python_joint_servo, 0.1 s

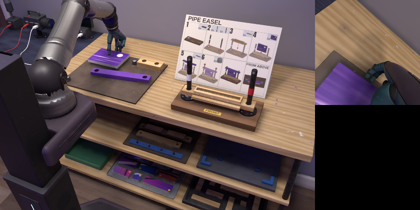R joints -19 75 -6 39 2 55 18, 706 202 40, -43 1 -90, 90 -2 -43, 62, tips 14 9 125, 23 87 126, 6 85 125, -10 40 66, -21 39 59. Torso joints 757. Base. Camera -499 -653 847, 69 35 -63, 42 -91 -4
arm.servo_j([-0.323, 1.316, -0.105, 0.678, 0.042, 0.961, 0.311])
arm.gripper.move(0.062)
arm.move_thumb(0.014, 0.009, 0.125)
arm.move_index(0.023, 0.087, 0.126)
arm.move_middle(0.006, 0.085, 0.125)
arm.move_ring(-0.010, 0.040, 0.066)
arm.move_little(-0.021, 0.039, 0.059)
torso.move(0.757)
base.move(0.000, 0.000, 0.000)

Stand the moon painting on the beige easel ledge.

arm.servo_j([-0.332, 1.282, -0.102, 0.754, 0.044, 0.928, 0.313])
arm.move_thumb(0.015, 0.009, 0.125)
arm.move_index(0.024, 0.087, 0.126)
